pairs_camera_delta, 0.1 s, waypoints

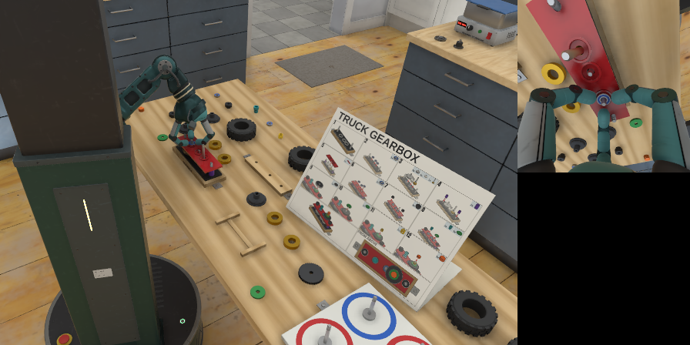R -200 -88 1339, -5 78 63, -94 -24 23, 25, tips 0 -21 136, 18 11 136, -18 10 136. Base. Camera 836, 5 -78 -63

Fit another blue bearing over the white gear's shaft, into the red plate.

position x=+7 y=-30 z=-19 rotation rx=+0.2 ry=-0.4 rz=-0.6 grip=+2 thumb thumb_x=+0 thumb_y=-1 thumb_z=+0 index index_x=+1 index_y=+0 index_z=+1 middle middle_x=-2 middle_y=+1 middle_z=+1 | base forward=+0 left=+0 turn_left=+0.0
